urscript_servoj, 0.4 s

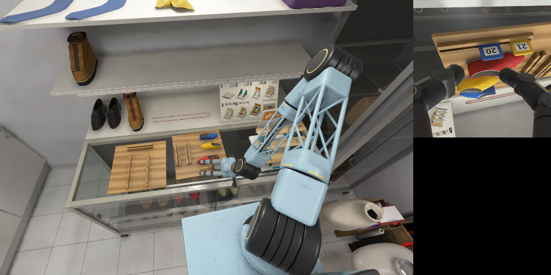R joints 40 67 23 144 -9 -51 -113, 501 -1 996, 54 21 -82, -1 97 25, 46, tips 0 -36 176, 30 125 157, 0 33 178, -30 125 157. Torso joints 818. Base. Head -12 53. Camera 13 190 1960, 58 -12 -80, -20 -98 0
servoj([0.6895, 1.1700, 0.4094, 2.5144, -0.1598, -0.8857, -1.9735])
rq_move(179)
set_thumb([0.000, -0.036, 0.176])
set_index([0.030, 0.125, 0.157])
set_middle([0.000, 0.033, 0.178])
set_ring([-0.030, 0.125, 0.157])
set_torso([0.818])
set_base([0.000, 0.000, 0.0000])
set_head([-0.2051, 0.9301])

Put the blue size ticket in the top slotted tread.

servoj([0.6607, 1.1870, 0.4264, 2.5164, -0.1256, -0.9147, -1.9803])
set_thumb([0.000, -0.035, 0.175])
set_ring([-0.030, 0.124, 0.157])
set_base([0.000, 0.000, 0.0001])
